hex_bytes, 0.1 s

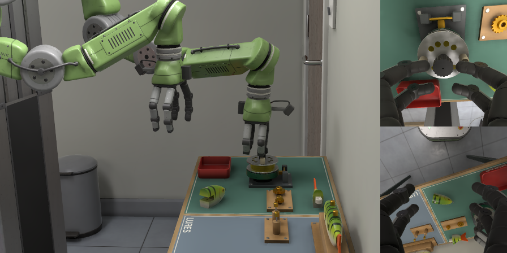R -58 384 1442, 0 100 0, 40 0 92, 85, tips 18 -51 147, 18 51 147, -18 51 147, -18 -51 147. L 148 501 1523, -6 100 1, -21 0 -98, 34, tips 18 23 131, 18 -26 131, -18 -21 130, -18 21 130. Base. Camera 1359, -1 27 96, 100 4 0

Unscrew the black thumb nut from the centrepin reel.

8008008008008008005238008008008008008008008008008008008008087CE80982F801AEAC3D800800800800800800800800800800800800800800800
